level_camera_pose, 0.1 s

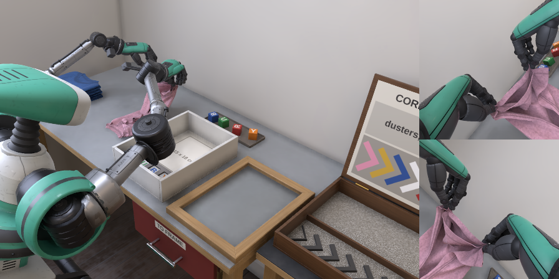R -119 721 1440, 20 87 45, 37 -49 79, 0, tips 13 41 125, 22 51 126, 2 49 126, -13 47 121, -28 49 109. L -210 719 1541, 42 90 13, -85 44 -29, 0, tips 14 -42 124, 21 -52 126, 5 -51 124, -12 -47 122, -27 -49 110. Base. Camera 873, 1 56 83, 100 -2 0
R470680610520587545537451579000t500500500i500500500m500500500r500500500l500500500 L448680635542590513415544471000t500500500i500500500m500500500r500500500l500500500 B500500500

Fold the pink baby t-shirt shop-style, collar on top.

R472683611521585548536448577000t507541476i497476488m504488493 L449682637544589514416546471000t506461477i497525488m500509495
